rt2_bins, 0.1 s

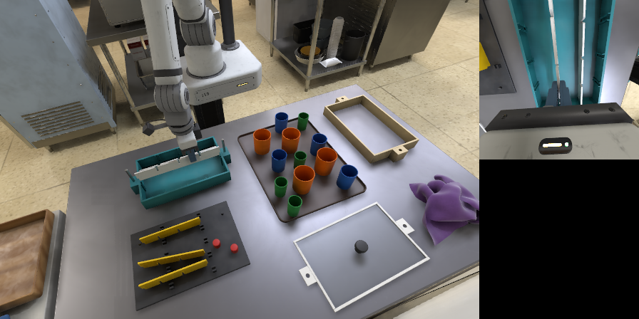R 459 -165 86, 0 0 -100, -100 -1 0, 3. Base. Camera 990 -162 649, -62 17 -76, 35 93 -7

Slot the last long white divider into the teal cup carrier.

0 128 128 126 125 128 128 254 128 128 128
